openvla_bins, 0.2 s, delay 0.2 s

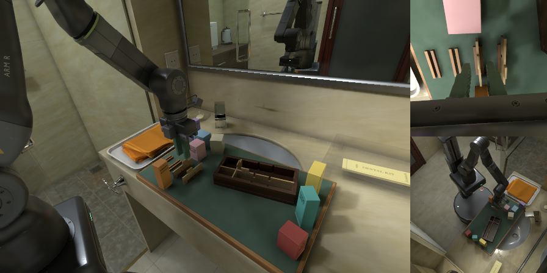R -69 52 642, 10 85 52, 76 27 -59, 22. Camera 463, -10 -85 -52

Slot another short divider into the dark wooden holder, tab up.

129 137 133 127 128 128 52
